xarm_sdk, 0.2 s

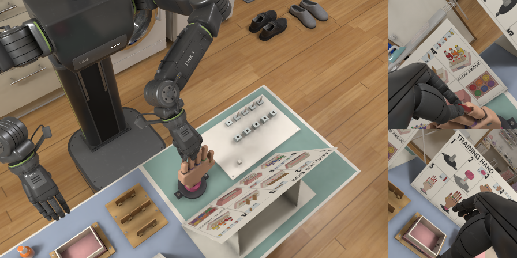R 480 -340 1045, 0 0 -100, 100 0 0, 81, tips 13 -10 103, 18 89 104, 3 90 105, -11 90 102, -24 88 86. L 587 -16 1041, 3 2 -100, -100 -6 -3, 0, tips 12 -30 105, 14 -41 105, 5 -37 58, -9 -35 51, -18 -34 46. Base. Camera 921 -295 1880, -39 36 -85, 62 78 4
right.set_servo_cartesian([479.7, -340.2, 1044.8, -179.9, 0.0, 90.0])
right.set_gripper_position(850)
right.move_thumb(12.6, -10.4, 103.3)
right.move_index(17.8, 89.0, 104.3)
right.move_middle(3.3, 89.6, 105.3)
right.move_ring(-10.5, 89.9, 102.2)
right.move_little(-23.7, 87.8, 85.8)
left.set_servo_cartesian([586.8, -16.2, 1040.9, -178.1, 0.8, -86.7])
left.set_gripper_position(0)
left.move_thumb(12.4, -30.4, 104.9)
left.move_index(14.3, -40.9, 104.7)
left.move_middle(5.0, -36.8, 57.8)
left.move_ring(-8.7, -34.6, 51.2)
left.move_little(-18.4, -34.1, 46.3)
base.move(0.0, 0.0, 0.0)

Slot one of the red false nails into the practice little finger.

right.set_servo_cartesian([479.8, -340.0, 1044.8, -179.8, 0.0, 90.0])
left.set_servo_cartesian([588.3, -16.5, 1036.1, -178.7, 0.6, -86.7])
left.set_gripper_position(1)
left.move_thumb(12.7, -36.5, 103.6)
left.move_index(14.3, -39.2, 103.8)
left.move_middle(5.0, -36.7, 58.2)
left.move_ring(-8.7, -34.7, 51.1)
left.move_little(-18.1, -34.1, 46.3)
